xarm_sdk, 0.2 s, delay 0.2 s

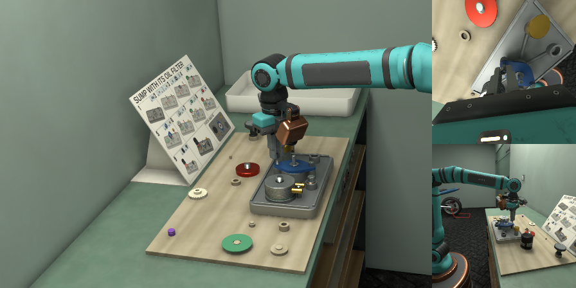R 620 -254 110, 0 0 -100, -74 -68 0, 12. Camera 385 1150 788, 25 -88 -41, -97 -23 -10
arm.set_servo_cartesian([619.7, -254.0, 110.2, 180.0, -0.1, -47.3])
arm.set_gripper_position(93)

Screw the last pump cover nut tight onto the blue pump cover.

arm.set_servo_cartesian([619.6, -255.1, 106.7, 180.0, 0.0, -47.4])
arm.set_gripper_position(0)
